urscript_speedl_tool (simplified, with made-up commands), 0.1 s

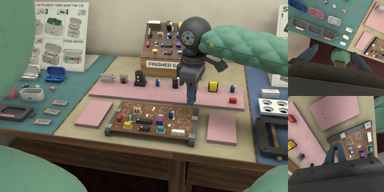R 126 456 727, 0 100 0, -41 0 -91, 11. L -415 265 792, 0 100 0, 99 0 -12, 110. Camera 1350, -2 52 86, 100 4 0

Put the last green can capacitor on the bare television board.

right: speedl(in_tool([-0.017, 0.117, 0.001, 0.01, 0.00, 1.77]), a=5)
right: rq_move(255)
left: speedl(in_tool([0.000, 0.000, 0.000, 0.00, 0.00, 0.00]), a=5)
left: rq_move(0)
